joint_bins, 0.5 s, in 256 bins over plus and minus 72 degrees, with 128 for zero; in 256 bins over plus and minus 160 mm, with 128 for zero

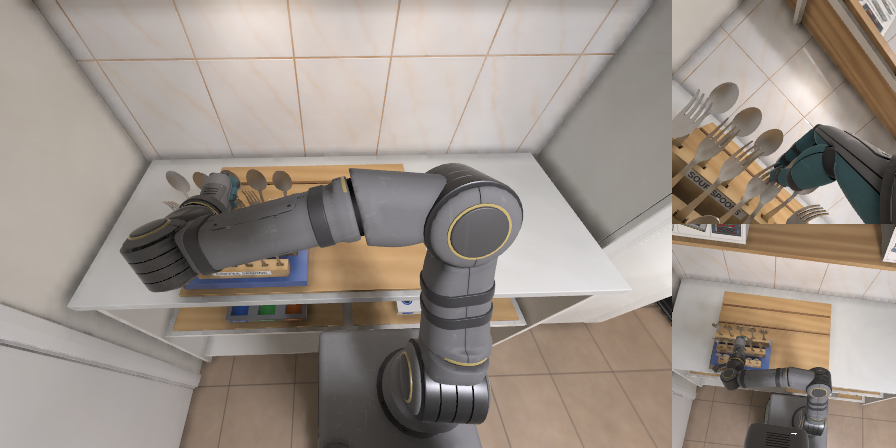R joints 5 28 93 106 88 -93 -74, 347 336 230, 47 -2 -88, 88 -7 47, 0, tips 12 35 105, 13 48 106, 6 36 59. Torso joints 452. Base. Head -2 53. Camera 13 157 596, 60 -2 -80, -3 -100 0

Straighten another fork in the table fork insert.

128 128 128 128 128 128 129 0 128 125 128 128 131 129 128 128 128 128 128 128 128 128 128
